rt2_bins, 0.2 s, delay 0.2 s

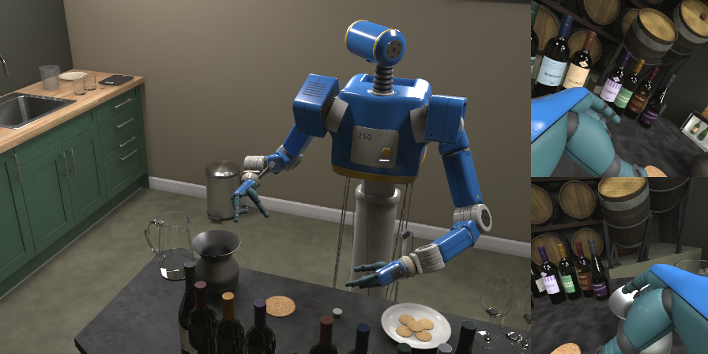R 438 -334 216, 56 56 -60, 78 -61 16, 72, tips 15 -12 123, 16 105 124, 6 44 74. L 584 38 169, -5 -94 -35, -99 8 -7, 49, tips 15 -3 124, 15 -90 125, 6 -44 74. Base. Camera 1914 236 1127, -85 -30 -44, -33 94 0

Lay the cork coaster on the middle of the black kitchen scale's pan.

0 138 140 119 108 140 141 65 128 128 128 128 128 128 128 128 128 126 128 120 143 128 124 186 128 123 128 128 134 128 128 128 126 128 128 128
